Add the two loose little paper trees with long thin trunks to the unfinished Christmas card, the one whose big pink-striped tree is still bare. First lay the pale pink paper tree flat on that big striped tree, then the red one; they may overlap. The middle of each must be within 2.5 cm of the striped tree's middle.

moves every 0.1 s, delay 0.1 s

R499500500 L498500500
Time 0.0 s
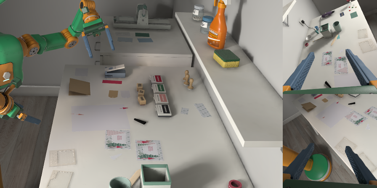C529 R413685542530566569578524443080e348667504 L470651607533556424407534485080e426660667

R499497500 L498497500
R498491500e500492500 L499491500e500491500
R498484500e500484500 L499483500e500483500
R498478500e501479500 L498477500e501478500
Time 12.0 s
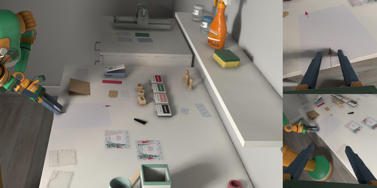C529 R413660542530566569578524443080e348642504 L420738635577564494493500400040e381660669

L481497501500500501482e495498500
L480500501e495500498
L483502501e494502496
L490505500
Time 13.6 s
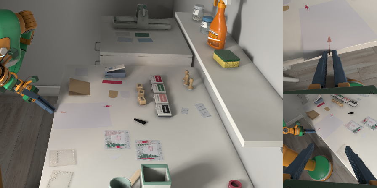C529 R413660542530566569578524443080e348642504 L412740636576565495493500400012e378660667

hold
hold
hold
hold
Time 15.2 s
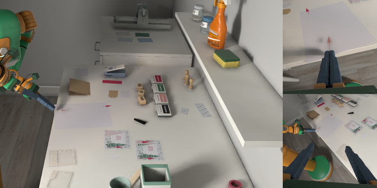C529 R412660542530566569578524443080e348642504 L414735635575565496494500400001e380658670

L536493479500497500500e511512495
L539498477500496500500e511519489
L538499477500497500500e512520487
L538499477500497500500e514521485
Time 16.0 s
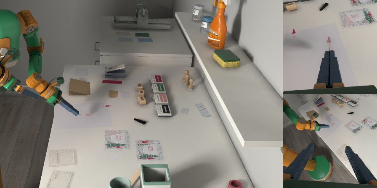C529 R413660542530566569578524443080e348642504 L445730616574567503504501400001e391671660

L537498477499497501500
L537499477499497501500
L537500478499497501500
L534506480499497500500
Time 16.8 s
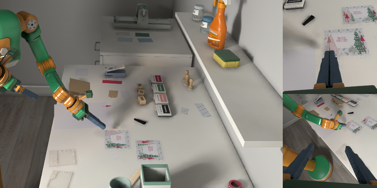C529 R413660542530566569578524443080e348642504 L475733597572569511514501401001e407681635

hold
L501501500
L506506500499500501500
L510511501e510498497
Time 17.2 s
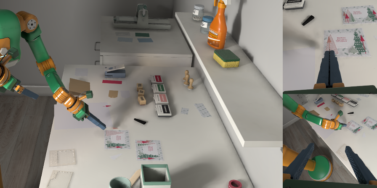C529 R413660542530566569578524443080e348642504 L475733597572569510513500401001e408681634

L507511501499501501500e508498498
L502507501
L499503501
hold
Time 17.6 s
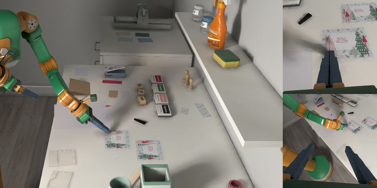C529 R413660542530566569578524443080e348642504 L478737597571570509513500401001e410680634

hold
hold
hold
L499501501
hold
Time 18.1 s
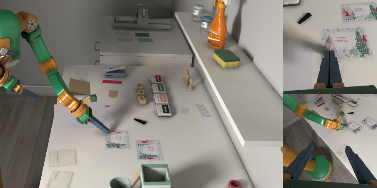C529 R413660542530566569578524443080e348642504 L478738597571570509512499401001e410680634

L499501500
L499502500
hold
hold
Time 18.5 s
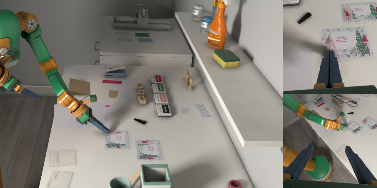C529 R412660542530566569578524443080e348642504 L478738597571569509512499401001e410680634

hold
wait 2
L500500500
L500500500500500500510
L499500500500500500507
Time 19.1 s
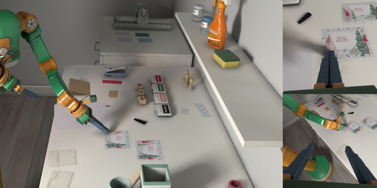C529 R413660542530566569578524443080e348642504 L478738597571570509512500401001e410680634

L499501501
hold
hold
hold
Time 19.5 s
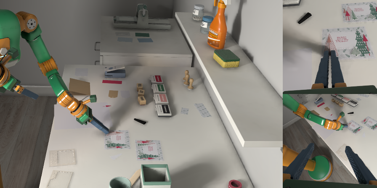C529 R412660542530566569578524443080e348642504 L478738597571569509512500401005e410680634

hold
hold
hold
hold
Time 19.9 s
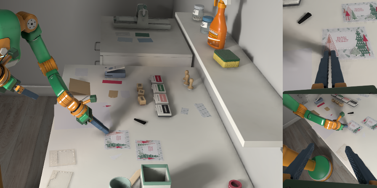C529 R413660542530566569578524443080e348642504 L478738597571569509512500401005e410680634

hold
L499497500
L499491501500499501500
L496479505499495501500e494501501
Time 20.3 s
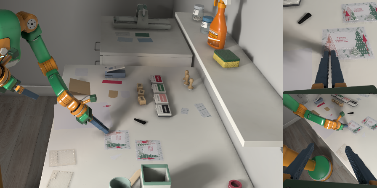C529 R413660542530566569578524443080e348642504 L478737597571570509513500401005e409680634

L494471510499490500537e487505496
L494479519499482500500e485507485
L494491527498474501500e491505479
L495497529498471501500e498502479
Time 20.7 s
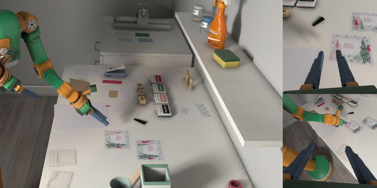C529 R413660542530566569578524443080e348642504 L476728603567571522533498406040e405682632

L495499529498471501500e499501476
L493499529498471502500e502500477
L492498529498471502500e508498481
L492498529498471501500e510496480
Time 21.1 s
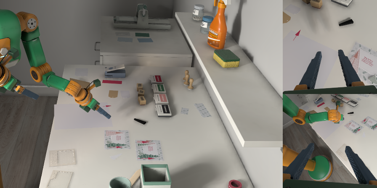C529 R413660542530566569578524443080e348642504 L474727616550575545570496429042e404683623

L493498528498471501500e511494478
L492498527498471502500e515492480
L491498527498471502500e520491486
L492498526498471501500e523489489
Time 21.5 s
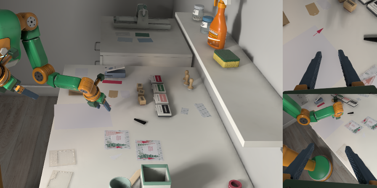C529 R413660542530566569578524443080e348642504 L471727629524578558594497465042e409680615

L492497525498471501500e526487493
L492497525498471502500
L493500524498473502500
L493511521499479501500
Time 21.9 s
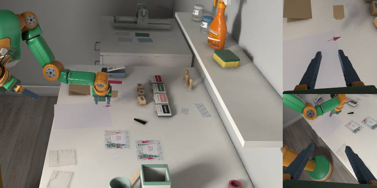C529 R413660542530566569578524443080e348642504 L468727641492581559599500514042e423673613

L494521517499486500500
L496516509500493500500
hold
L499499500500500499500
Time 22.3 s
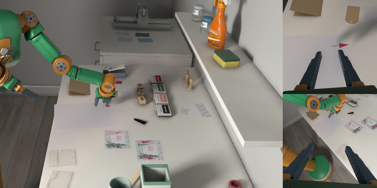C529 R413660542530566569578524443080e348642504 L467733646483581557596501527042e428670616

L498499500
hold
hold
hold
hold
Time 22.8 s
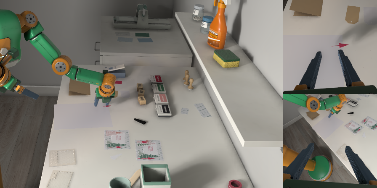C529 R413660542530566569578524443080e348642504 L467733646484581557596500527042e428670616

hold
L498499500
hold
L498499500
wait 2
L498502512
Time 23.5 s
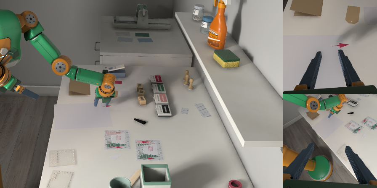C529 R413660542530566569578524443080e348642504 L467733646484581557596500527042e427670616

L498505522
L498509517
L498511507
L499507501
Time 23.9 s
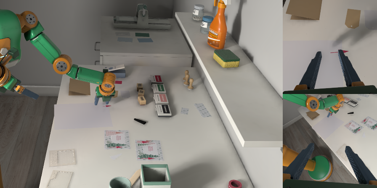C529 R413660542530566569578524443080e348642504 L467735652484581556596501527042e428670619

hold
hold
L498499500
hold
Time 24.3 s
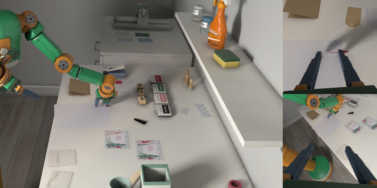C529 R413660542530566569578524443080e348642504 L467737652484581557596500527042e429669620

hold
hold
L498501500
L498503500
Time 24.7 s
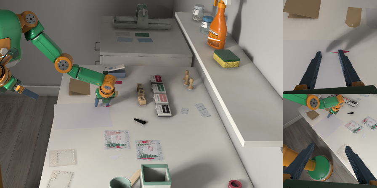C529 R413660542530566569578524443080e348642504 L467738652484581556596500527042e429669620

L499504500
L499504500
L499504500
L499505500
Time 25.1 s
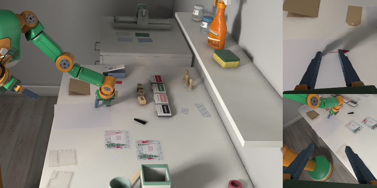C529 R412660542530566569578524443080e348642504 L467739652484581557596500527042e432667620

L498505500499500500500
hold
L498505501499500500500
hold
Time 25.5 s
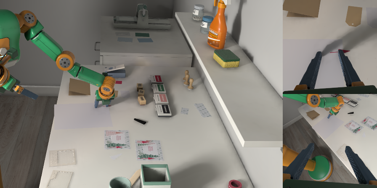C529 R412660542530566569578524443080e348642504 L467739652484580558596499527042e432667620

hold
hold
L499505501499500500500
hold
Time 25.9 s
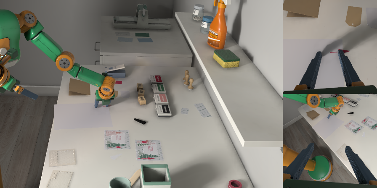C529 R412660542530566569578524443080e348642504 L467739652485580558596499527042e431667620

hold
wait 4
L499505501499500500497
hold
L499505501499500500497
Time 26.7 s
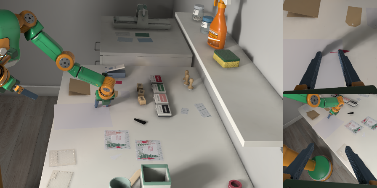C529 R412660542530566569578524443080e348642504 L467739652485580558596499527040e432667620

hold
L498505501499500500497
hold
L499505501499500500497
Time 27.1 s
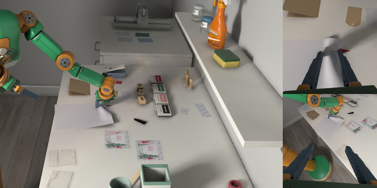C529 R412660542530566569578524443080e348642504 L467739652485580558596499527036e432667620

hold
L499505502498500500497
hold
L498505501499500500497
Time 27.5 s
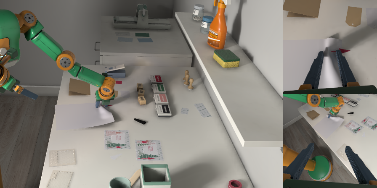C529 R412660542530566569578524443080e348642504 L467739652485580558596499527032e432667620

hold
L498505502499500500497
hold
hold
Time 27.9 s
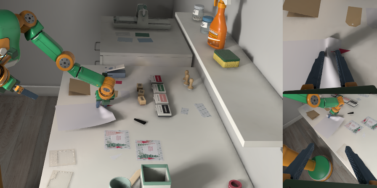C529 R412660542530566569578524443080e348642504 L467739652485580558596499527027e431667620

hold
hold
hold
L500501502500500500500
hold
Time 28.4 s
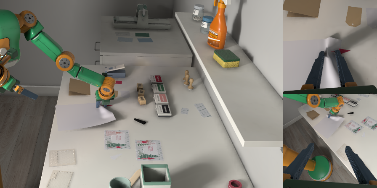C529 R412660542530566569578524443080e348642504 L467739652485580558596499527027e431667620

hold
hold
hold
L499500501
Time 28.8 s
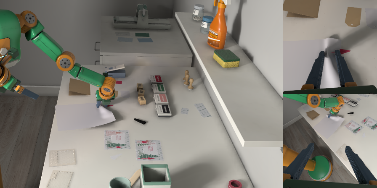C529 R413660542530566569578524443080e348642504 L467739652485580558596499527027e431667620

hold
hold
L498500500
L498499500
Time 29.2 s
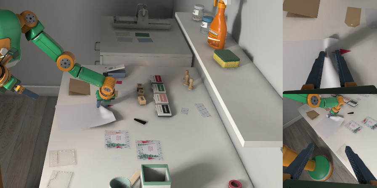C529 R413660542530566569578524443080e348642504 L467739653485580558596499527027e431667620

hold
hold
hold
hold
